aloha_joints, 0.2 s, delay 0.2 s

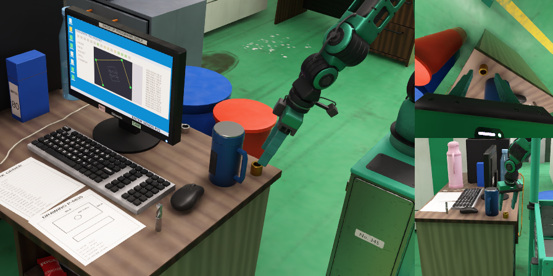R joints -63 17 5 129 17 17 35, 532 369 69, 31 14 -94, -42 91 0, 64. Camera -54 1490 864, 49 -70 -52, -79 -61 8
[-1.108, 0.302, 0.085, 2.254, 0.289, 0.304, 0.619, 0.50]

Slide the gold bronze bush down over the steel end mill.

[-1.103, 0.328, 0.083, 2.251, 0.287, 0.281, 0.620, 0.50]
